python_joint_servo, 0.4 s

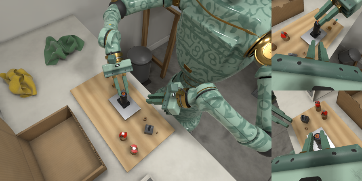R joints 85 31 -69 95 -107 65 -35, 571 4 131, 20 73 -65, 96 -26 1, 21. L joints 55 46 -40 129 -139 74 -9, 502 94 136, 49 -66 -57, -80 -60 0, 11. Torso joints 260. Base. Camera 729 306 697, -31 -42 -85, -83 56 2
right.servo_j([1.475, 0.538, -1.206, 1.653, -1.876, 1.130, -0.619])
right.gripper.move(0.021)
left.servo_j([0.964, 0.808, -0.706, 2.251, -2.422, 1.300, -0.161])
left.gripper.move(0.011)
torso.move(0.260)
base.move(0.000, 0.000, 0.000)

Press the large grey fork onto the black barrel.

right.servo_j([1.479, 0.551, -1.205, 1.662, -1.871, 1.139, -0.623])
right.gripper.move(0.022)
left.servo_j([0.949, 0.828, -0.698, 2.247, -2.414, 1.291, -0.165])
left.gripper.move(0.051)
